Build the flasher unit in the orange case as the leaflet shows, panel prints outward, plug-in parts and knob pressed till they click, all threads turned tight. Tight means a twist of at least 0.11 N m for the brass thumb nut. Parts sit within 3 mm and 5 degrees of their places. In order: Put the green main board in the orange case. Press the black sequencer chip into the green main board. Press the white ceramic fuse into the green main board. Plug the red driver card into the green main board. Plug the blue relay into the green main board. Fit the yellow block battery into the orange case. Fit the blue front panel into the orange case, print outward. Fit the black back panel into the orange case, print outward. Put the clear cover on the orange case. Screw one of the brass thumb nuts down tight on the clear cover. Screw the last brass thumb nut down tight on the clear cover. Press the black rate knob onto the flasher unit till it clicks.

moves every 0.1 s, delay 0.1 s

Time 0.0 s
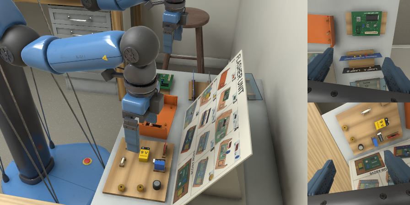C538 R496624375500600500537500593094e424582407 L520624487500600500538500593094e449591515

hold
L499502501500503500500
L498505502500508500500
L496511504500517500500
L494517506500526500500
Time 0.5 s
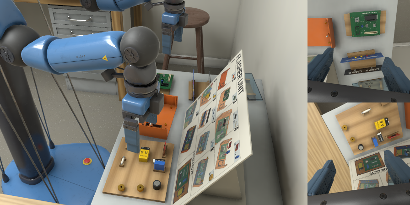C538 R496625375500600500537500593094e425582407 L519627488500600500550500586094e447591516

L491523508500534500500
L490527509500540500500
L489530510500543500500
L490530510500544500500
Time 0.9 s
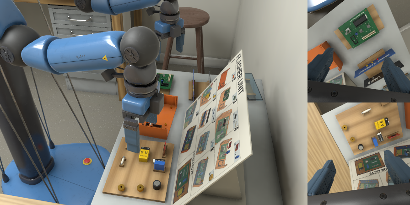C538 R496624375500600500537500593094e425582407 L514641493500600500593500537094e441593519

L490527509500542500500
L491524508500537500500
L494518507500528500500
L496511505500518499500
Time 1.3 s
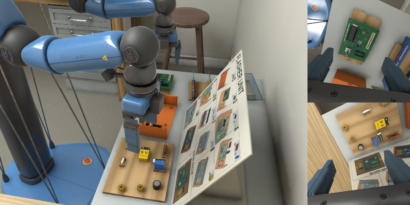C538 R496624375500600500537500593094e425582407 L511650496499600500600501491094e436594521

L497506502500510499500
hold
L500500500
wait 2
L500502500
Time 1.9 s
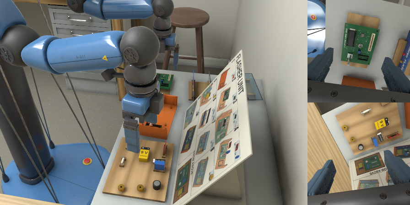C538 R496625375500600500537500593094e425582407 L511651496500600500598500482094e435595522

L500507500
L499514500
L500521500
L500525500
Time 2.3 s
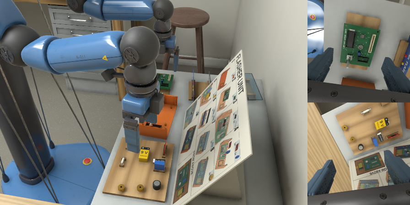C538 R496624375500600500537500593094e425582407 L511658496500600500598500482094e435595521

L500524500
L500520500
L500515500
L500511500
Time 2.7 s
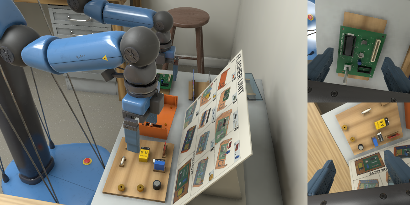C538 R496625375500600500537500593094e425582407 L511667496500600500598500482094e436594521

L500506500
L500503500
hold
hold
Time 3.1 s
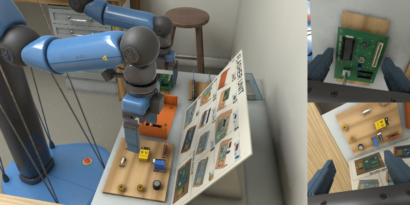C538 R496624375500600500537500593094e425582407 L511669496500600500598500482094e436594521

L500499500500501500494
hold
hold
hold
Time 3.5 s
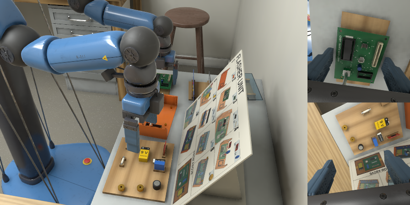C538 R496625375500600500537500593094e425582407 L511669496500600500598500481090e436594521

L499500500500500500494
hold
L500500500500500501494
hold
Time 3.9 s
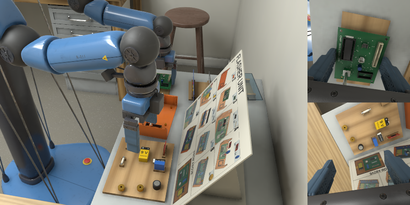C538 R496624375500600500537500593094e425582407 L511669496500600500598500481083e436594521

L500500501500500500494
L500499501
L500496500
L500490500
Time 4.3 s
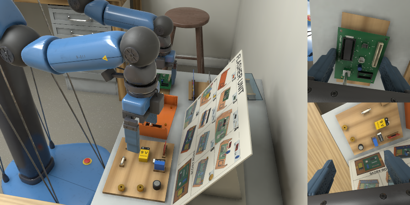C538 R496625375500600500537500593094e425582407 L511667496500600500598500481083e436594521

L499483500
L499476497
L498472493
L494474485
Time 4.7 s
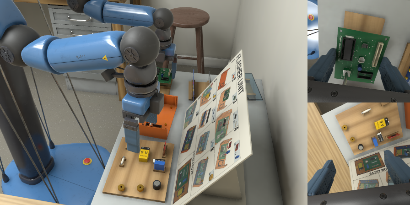C538 R496624375500600500537500593094e425582407 L510658495500600500598500481083e435595521

L490480474500501500500
L488488463500503500500
L485495454500503500500
L484499453499503501500
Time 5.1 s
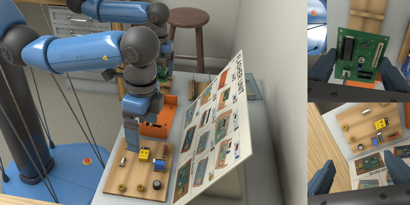C538 R496624375500600500537500593094e425582407 L505652479500600501598500478083e435594518

L486500458499503501500
L490499468
L493499479
L496500489
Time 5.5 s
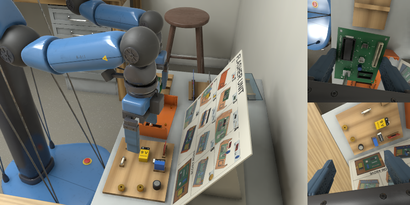C538 R496625375500600500537500593094e425582407 L500652465500600500597501476083e437594514

L498500497500501500500
hold
hold
L501500499
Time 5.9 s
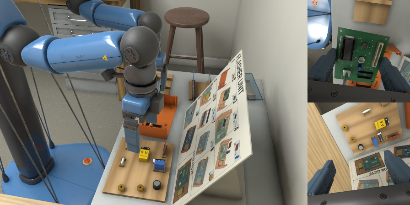C538 R496624375500600500537500593094e425582407 L500652464500600500597501475083e437593513

L503500493
L506501485
L510502474499500499500
L513504465
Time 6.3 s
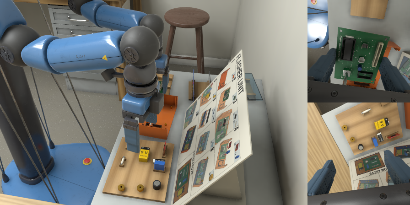C538 R496624375500600500537500593094e425582407 L502653457500600500597500475083e441592509

L512510468
L509517477
L505523488
L502525497
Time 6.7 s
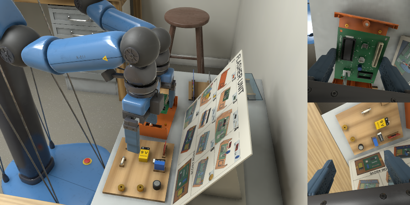C538 R496625375500600500537500593094e425582407 L507661447500600500597500475083e449588500

L500522502
L501515503
L500509503
L500504502
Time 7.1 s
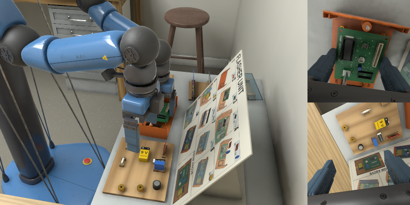C538 R496624375500600500537500593094e425582407 L507668448500600499597500475083e450587499

hold
L500500501
hold
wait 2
L499501500
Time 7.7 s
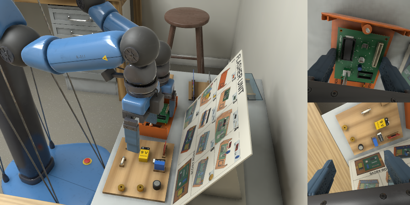C538 R496624375500600500537500593094e425582407 L507669448500600500597500475083e450587500

L499503500501500501500
L499504500
L500503500
L500502500
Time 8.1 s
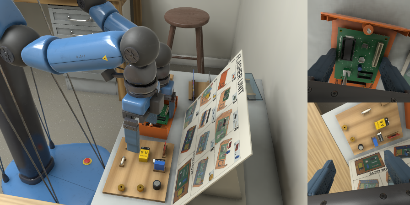C538 R496625375500600500537500593094e425582407 L507670448499600500597501475083e451586499

L500502500
hold
L500500500
hold
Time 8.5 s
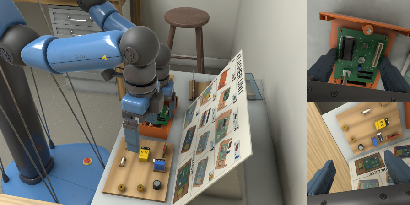C538 R496624375500600500537500593094e425582407 L507670448500600500597500475083e451586499

hold
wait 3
L500500501500500500511
hold
hold
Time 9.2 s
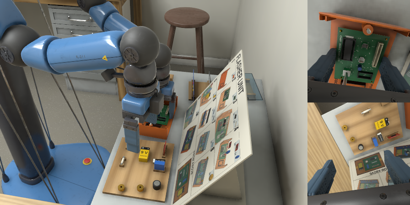C538 R496625375500600500537500593094e425582407 L507670448500600500597500475083e451586499

hold
hold
hold
R499500500500500500460
R495501497500497500460 L499497500
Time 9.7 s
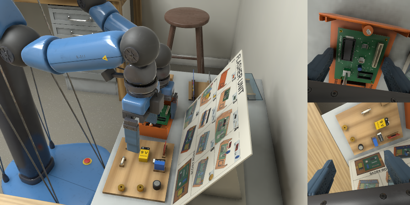C538 R496625375500600500537500593094e424582407 L507670448500600500597500475094e451586499

R488502494500493500460 L499494500
R477505487499486499500 L499487500
R465509481499479499460 L499479500
R454511475498474500473 L498471503
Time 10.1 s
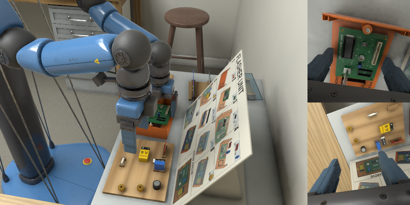C538 R487627369501600499517501598052e417586407 L507665448500600500597500475094e449587500

R448512471498470500500 L496466508
R445513470498467500500 L490467519
R445514471497467500500 L484472530
R450512474497470500500 L481479536
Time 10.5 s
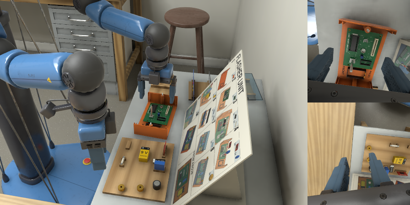C538 R466632358502600497476503597040e401592409 L504652454500600500597500475094e442591508

R457510477498474500500 L481485537
R469508483498481501500 L485491530
R480505489498488501500 L490495520
R491503493499493501500 L495498510
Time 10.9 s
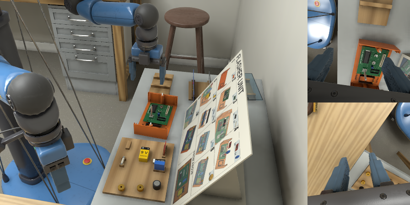C538 R448636349504600495443506582040e394593410 L496646469500600500597500475094e433595517

hold
R500500500
hold
hold
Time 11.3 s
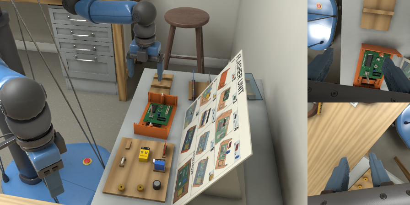C538 R447637348503600495441506580040e394593410 L496646469500600500597500475094e432595517

hold
B501502501
B504510506
R501500500 B509522513
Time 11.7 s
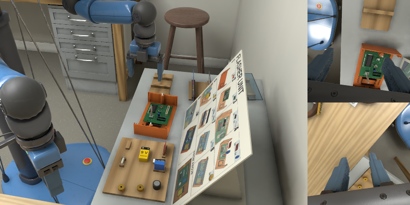C538 R448637349503600495441506580040e396593412 L496646470500600501597500475094e433595519

B513535520
B517545526
B519553530
B521556532
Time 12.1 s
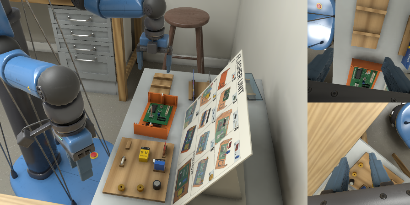C538 R469637366504600496436506576040e415593428 L508646490500600501598500482094e444595538

B520556532
B519552531
B516545527
B513536522
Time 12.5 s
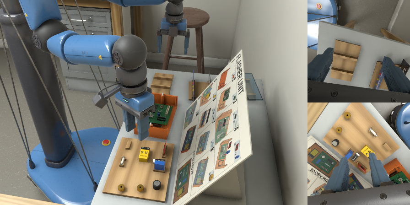C538 R498637396504600495428506570040e436593450 L525646523499600500600501491094e455595562

B509525515
B505512508
L498498497
hold
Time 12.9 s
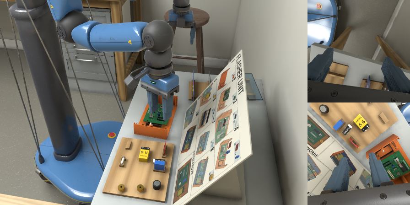C538 R508636408504600495426506567040e442593457 L530646537499600500600501495094e458595570

hold
hold
hold
hold
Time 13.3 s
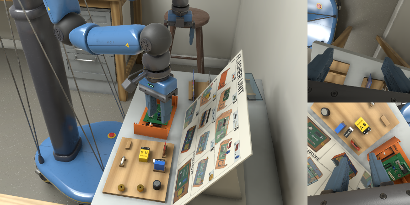C538 R507637406504600496426506567040e442593456 L529645535500600501600500495094e457595569

hold
hold
hold
R499501498500499500500
